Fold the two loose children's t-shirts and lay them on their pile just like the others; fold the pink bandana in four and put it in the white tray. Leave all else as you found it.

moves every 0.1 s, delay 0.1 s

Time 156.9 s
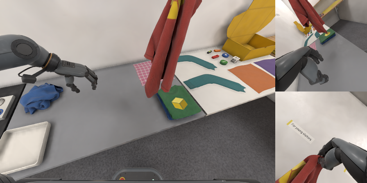C550 R532492333472564571470424557000t516543621i525559626m506559626r487552622e621518237 L442586326500600499408500461049t517486624i527420625m506420625r484420621e376522243 E500550

hold
hold
hold
hold
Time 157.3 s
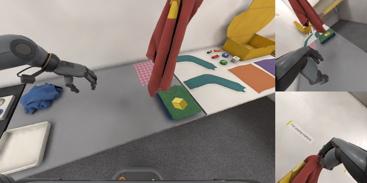C550 R532492333472564571471423557000t516543621i525559626m506559626r487552622e621518237 L441586326500600499408500461049t517486624i527420625m506420625r484420621e376522243 E500550

B499500502
B496500514
B490500532
R498499499 B485499550
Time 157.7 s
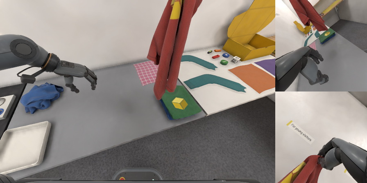C550 R532492333471564571471423557000t516543621i525559626m506559626r487552622e620518236 L442586326500600499408500461049t517486624i527420625m506420625r484420621e376522243 E500550

R496498497 L497499497 B482499561
B480499564
B481499562
R502500500 B483499555
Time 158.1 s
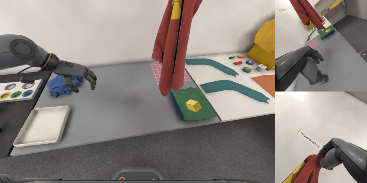C550 R531492334472564571470423557000t516543621i525559626m506559626r487552622e621517237 L441586326500600499408500461049t517486624i527420625m506420625r484420621e376522243 E500550

B487499542
R501500501 B492500523
hold
R503501502 L502500502
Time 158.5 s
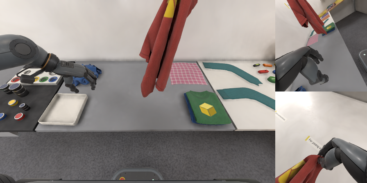C550 R531492334472564571471423557000t516543621i525559626m506559626r487552622e620517238 L441586326500600500408500461049t517486624i527420625m506420625r484420621e376522242 E500550

hold
R501500500 L501500501
hold
hold
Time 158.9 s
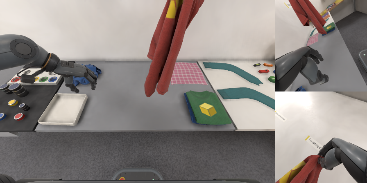C550 R532492334471564571471423557000t516543621i525559626m506559626r487552622e620518236 L441586326500600499408500461049t517486624i527420625m506420625r484420621e376522243 E500550

hold
hold
hold
hold
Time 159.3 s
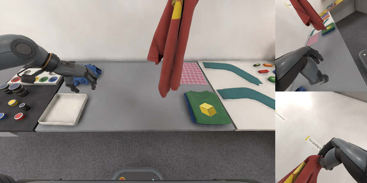C550 R532492334472564571471423557000t516543621i525559626m506559626r487552622e620518237 L442586326500600499408500461049t517486624i527420625m506420625r484420621e376522243 E500550

hold
hold
hold
hold
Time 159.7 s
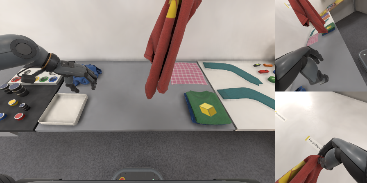C550 R532492334472564571471423557000t516543621i525559626m506559626r487552622e621518237 L442586326500600499408500461049t517486624i527420625m506420625r484420621e376522243 E500550

hold
hold
hold
hold
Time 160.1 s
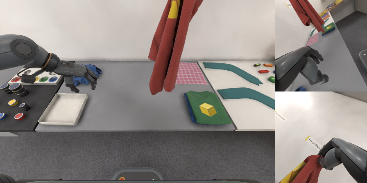C550 R532492334472564571471423557000t516543621i525559626m506559626r487552622e621518237 L442586326500600499408500461049t517486624i527420625m506420625r484420621e376522243 E500550

hold
hold
hold
hold
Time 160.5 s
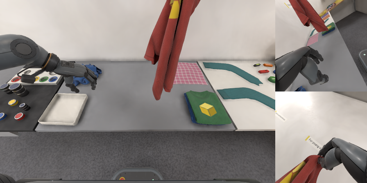C550 R532492334472564571471423557000t516543621i525559626m506559626r487552622e620518237 L442586326500600499408500461049t517486624i527420625m506420625r484420621e376522243 E500550

hold
hold
hold
hold
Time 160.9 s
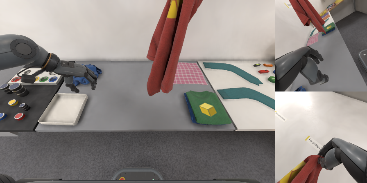C550 R532492334472564571471423557000t516543621i525559626m506559626r487552622e621518237 L442586326500600499408500461049t517486624i527420625m506420625r484420621e376522243 E500550

hold
hold
hold
hold
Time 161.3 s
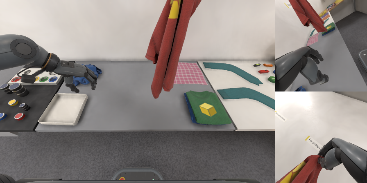C550 R532492334472564571471423557000t516543621i525559626m506559626r487552622e621518237 L442586326500600499408500461049t517486624i527420625m506420625r484420621e376522243 E500550

hold
hold
hold
hold
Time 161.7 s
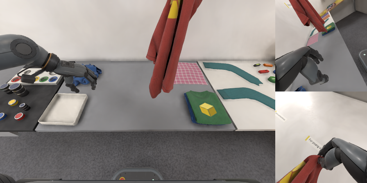C550 R532492334472564571471423557000t516543621i525559626m506559626r487552622e621518237 L442586326500600499408500461049t517486624i527420625m506420625r484420621e376522243 E500550

hold
hold
hold
hold
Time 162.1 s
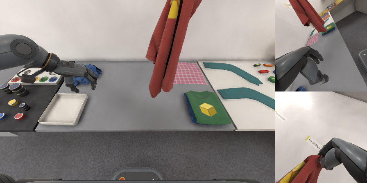C550 R532492334472564571471423557000t516543621i525559626m506559626r487552622e621518237 L442586326500600499408500461049t517486624i527420625m506420625r484420621e376522243 E500550

hold
hold
hold
hold
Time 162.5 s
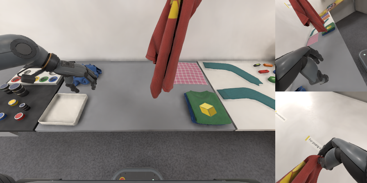C550 R532492334472564571471423557000t516543621i525559626m506559626r487552622e621518237 L442586326500600499408500461049t517486624i527420625m506420625r484420621e376522243 E500550

hold
hold
hold
hold
hold
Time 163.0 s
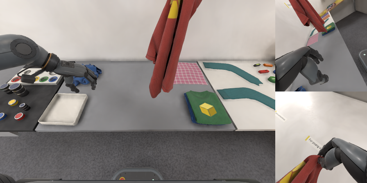C550 R532492334472564571471423557000t516543621i525559626m506559626r487552622e621518237 L442586326500600499408500461049t517486624i527420625m506420625r484420621e376522243 E500550

hold
Le498504500
hold
hold
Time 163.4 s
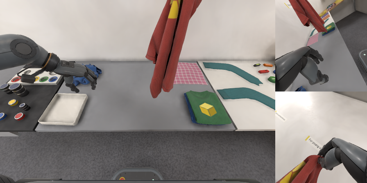C550 R532492334472564571471423557000t516543621i525559626m506559626r487552622e620518237 L442586326500600500408500461049t517486624i527420625m506420625r484420621e376522243 E500550

Le498504500
hold
hold
Le499505501
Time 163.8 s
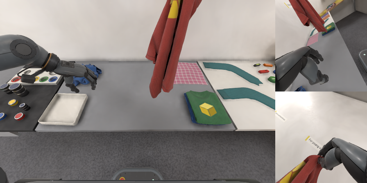C550 R532492333472564571471423557000t516543621i525559626m506559626r487552622e620518237 L442587326500600499408500461049t517486624i527420625m506420625r484420621e375524243 E500550

hold
Le498508500
hold
Le498508500
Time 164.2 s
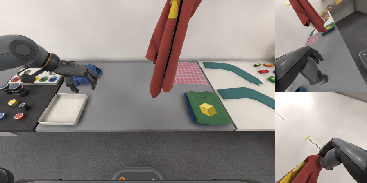C550 R532492334472564571471423557000t516543621i525559626m506559626r487552622e620518237 L442586326500600499408500461049t517486624i527420625m506420625r484420621e375526243 E500550

Le498510501
Le497513500
Le496517500
Le496522502
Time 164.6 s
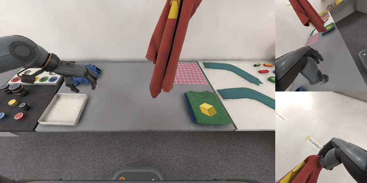C550 R532492334472564571471423557000t516543621i525559626m506559626r487552622e621518237 L442586326500600499408500461049t517486624i527420625m506420625r484420621e374530243 E500550

Le495530501
Le496533502
R500499501 L500500501500499499500e498526502
R499499502500501500500 L501499502499497497500e499516500
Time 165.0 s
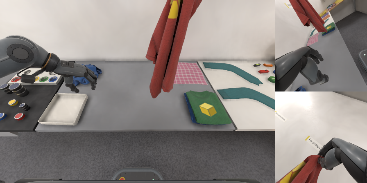C550 R532492334472564571471423557000t516543621i525559626m506559626r487552622e621518237 L442586326500600499408500461049t517486624i527420625m506420625r484420621e372542243 E500550

R499500503500502499500 L502499503499495496500
R499499504 L502499504499494495500
R498499505500502499500 L503499505499492493500
R497499506500503499500 L504499506498490491500
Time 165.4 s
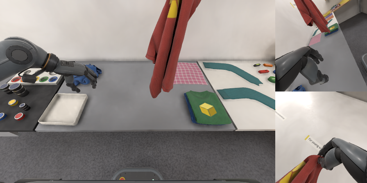C550 R531492335473564572471424558000t516543621i525559626m506559626r487552622e620516237 L442586327506600498411505455049t517486624i527420625m506420625r484420621e372546243 E500550

R497499508500503499500 L505499506498489489500
R496499509500503498500 L506499507498487488500
R496499509500503498500 L507500507498487488500
R497499508500504499500 L507500507498487488500
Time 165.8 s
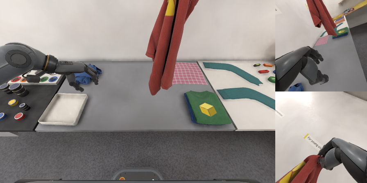C550 R530491338478565573472425559000t516543621i525559626m506559626r487552622e617511238 L445586330522598498421516440049t517486624i527420625m506420625r484420621e371549241 E500550

R497499508500504499500 L507500507498487488500
R497498509500504498500 L508499506498486488500
R496498509500503498500 L509500505498486488500
R496499509500503499500 L509501505498487488500e500495494
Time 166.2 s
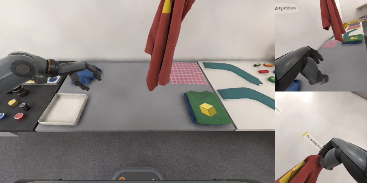C550 R529491342483566573473425561000t516543621i525559626m506559626r487552622e613505239 L448585333537593500437526427049t517486624i527420625m506420625r484420621e371551237 E500550

R497499509500504499500 L509501505498487488500
R497499509500504498500 L509501504498486488500
R497498508500503498500 L509501504498487488500
R496498508500503499500 L509501503498487488500
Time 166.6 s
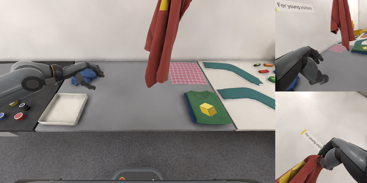C550 R527490346489567574475426563000t516543621i525559626m506559626r487552622e608500240 L453585336555583507462533414050t517486624i527420625m506420625r484420621e371547235 E500550

R497499509500503499500 L510501500498488488500
R497500509499503500500 L511501499498488488500
R496499509 L510502501498486488500
R496498508500502501500 L511502502498486488500
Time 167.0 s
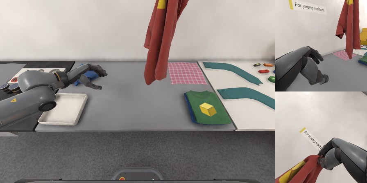C550 R526490350493567574477427565000t516543621i525559626m506559626r487552622e604496242 L458585336566573516484534407050t517486624i527420625m506420625r484420621e371558232 E500550

R498498509500502502500 L513502502498486488500
R498499509499502502500 L513502501498486488500
R498499509499502502500 L514503501498487488500
R497498508500502502500 L514503501498487488500
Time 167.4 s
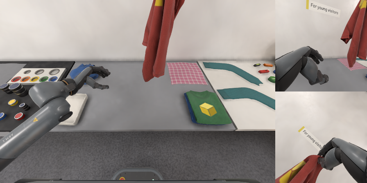C550 R524490354494568573480428566000t516543621i525559626m506559626r487552622e600493243 L464586337574561529510532406050t517486624i527420625m506420625r484420621e384589227 E500550

R497498509500502502500 L514503500498486488500
R497499509499502502500 L515504500498486488500
R498499509499502502500 L516504500498487488500
R497499509499502503500e496499509 L517504500498487488500
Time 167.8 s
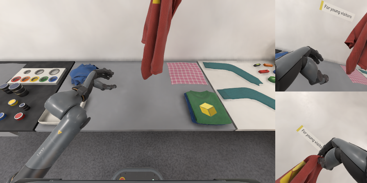C550 R523489358494569572484428568000t516543621i525559626m506559626r487552622e596490245 L470587338577548542535524409050t517486624i527420625m506420625r484420621e405609223 E500550

R497499509e497500511 L517505500498486488500
R498499509500502502500e496500509 L518504500498487488500e554512486
R498499508500502502500e495500508 L517504499498488489500e540506490
R497499507e496501508 L515504499498489490500e531503492
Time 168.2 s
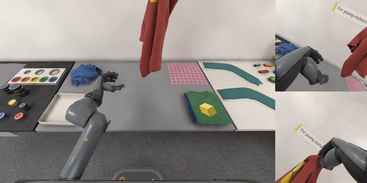C550 R522489363494570572489428569000t516543621i525559626m506559626r487552622e594490249 L478588339575536556556513418050t517486624i527420625m506420625r484420621e430618217 E500550

R497499506499501501500e497501508 L512503499498491492500e526501493
R498499505e498501507 L511502499499493493500e521500495
R499499504500501501500e499501505 L509502500499495495500e514500496
L506501500500496497500e508500499
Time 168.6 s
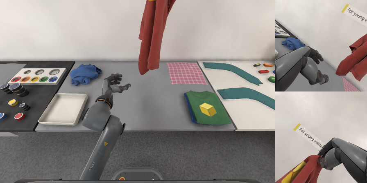C550 R521489365494570571491429570000t516543621i525559626m506559626r487552622e592490253 L483589339570528566568503427050t517486624i527420625m506420625r484420621e442619214 E500550

R499500501 L503500500500498498500e503500500
hold
hold
hold
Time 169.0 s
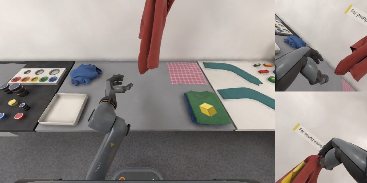C550 R520489366494570571492429570000t516543621i525559626m506559626r487552622e592490253 L485589339568526568571500429050t517486624i527420625m506420625r484420621e444619214 E500550

hold
hold
hold
R501499499
hold
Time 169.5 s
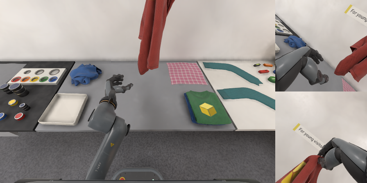C550 R520489366494570571492429570000t516543621i525559626m506559626r487552622e592490253 L485589339568526568571500429050t517486624i527420625m506420625r484420621e444619214 E500550

hold
hold
hold
hold
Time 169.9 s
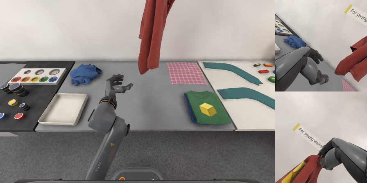C550 R521489366494570571492429570000t516543621i525559626m506559626r487552622e592490253 L485589339568526568571500429050t517486624i527420625m506420625r484420621e444619214 E500550

hold
hold
L505496500500498500500e500501505
L512491500500496500500t500501500i500499500m500499500r500499500e499503513
L519487501500494500500e501504521
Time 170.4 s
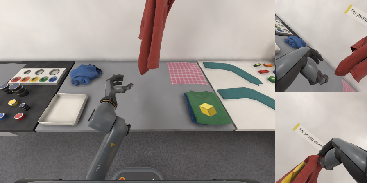C550 R521489366494570571492429570000t516543621i525559626m506559626r487552622e592490253 L486589339568526569571500430050t517486624i527420625m506420625r484420621e444619215 E500550

L523484502500493500500t500502500m500498500e504504529
L525483503500493500500i500499500m500499500r500499500e508503532
L524484503500492500500i500498500m500499500r500498500e512502532
L522485503500492500500t500501500e513500532
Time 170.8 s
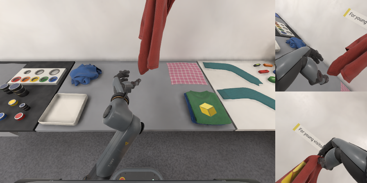C550 R521489366494570571492429570000t516543621i525559626m506559626r487552622e592490253 L493583340561526574577500436052t517487624i527419625m506419625r484419621e446621226 E500550

L521486503500493500500t500501500m500499500e513498532
L520487504500493499500e512497532
L518489505500492500500t500502500i500499500m500498500r500499500e512495532
L517491505500492500500e511494530
